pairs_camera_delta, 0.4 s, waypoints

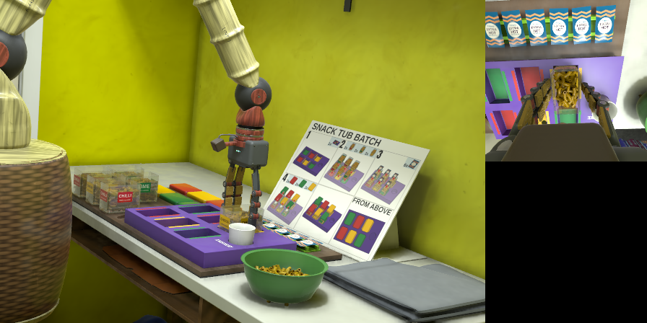R -1 123 1840, -9 98 19, 57 20 -80, 69. Base. Camera 1314, 9 -98 -18

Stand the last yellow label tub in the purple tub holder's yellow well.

position x=-1 y=-49 z=-6 | base forward=+0 left=+0 turn_left=+0.0
